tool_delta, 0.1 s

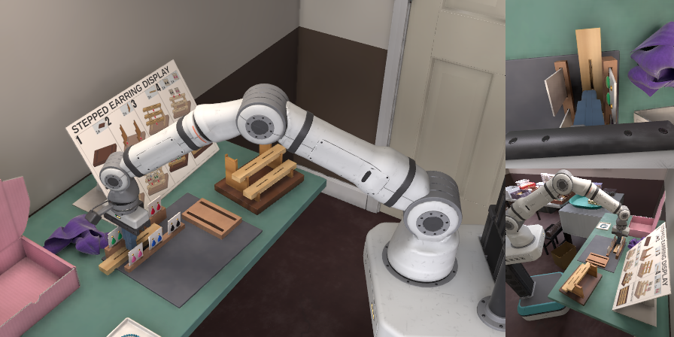R -302 1076 1120, 0 100 0, -80 0 60, 0. Base. Camera 1111, 0 60 80, 100 1 0

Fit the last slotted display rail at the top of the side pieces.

R530499503500500500501 B500500500
